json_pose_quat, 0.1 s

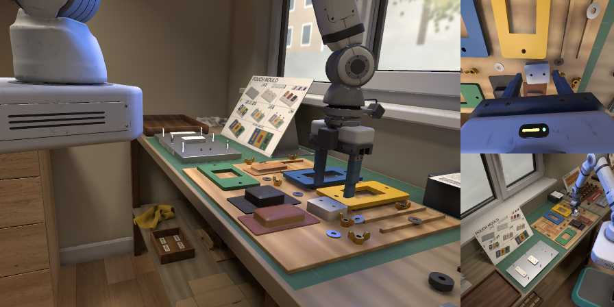R 449 -328 68, 0 0 -100, -16 -99 0, 64. Base. Camera -95 -633 270, 64 73 -24, 76 -65 5
{"arm": {"position": [0.449, -0.328, 0.068], "rotation": [0.002, -0.997, 0.078, -0.001], "gripper": 0.064}, "base": [0.000, 0.000, 0.000]}

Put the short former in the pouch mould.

{"arm": {"position": [0.449, -0.328, 0.064], "rotation": [0.001, -0.997, 0.079, -0.001]}}
